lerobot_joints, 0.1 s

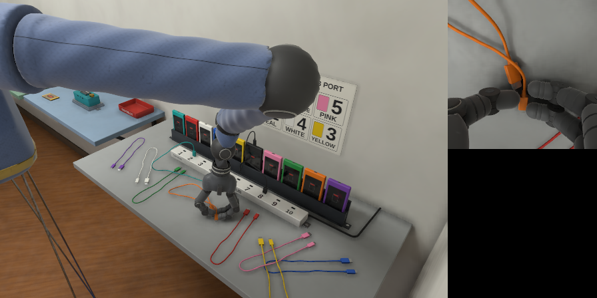R joints 86 49 -125 108 -58 -8 -171, 589 -336 856, -12 1 -99, 73 -68 -9, 8, tips 0 -15 159, 15 16 160, -15 16 160. Torso joints 912. Base. Camera 39 -950 1661, 58 61 -54, 73 -69 1
{"j1.pos": 85.5, "j2.pos": 48.8, "j3.pos": -124.7, "j4.pos": 107.8, "j5.pos": -57.5, "j6.pos": -8.3, "j7.pos": -171.3, "grip.pos": 5, "thumb_x.pos": 0.0, "thumb_y.pos": -14.7, "thumb_z.pos": 158.6, "index_x.pos": 15.2, "index_y.pos": 15.7, "index_z.pos": 159.8, "middle_x.pos": -15.2, "middle_y.pos": 15.8, "middle_z.pos": 160.0, "t1.pos": 911.7, "forward.pos": 0.0, "left.pos": 0.0, "turn_left.pos": 0.0}

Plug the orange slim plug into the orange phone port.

{"j1.pos": 85.6, "j2.pos": 48.8, "j3.pos": -124.7, "j4.pos": 107.8, "j5.pos": -57.5, "j6.pos": -8.3, "j7.pos": -171.3, "grip.pos": 1, "thumb_x.pos": 0.0, "thumb_y.pos": -13.9, "thumb_z.pos": 158.6, "index_x.pos": 15.2, "index_y.pos": 10.7, "index_z.pos": 159.8, "middle_x.pos": -15.2, "middle_y.pos": 13.9, "middle_z.pos": 160.0, "t1.pos": 911.5, "forward.pos": 0.0, "left.pos": 0.0, "turn_left.pos": 0.0}
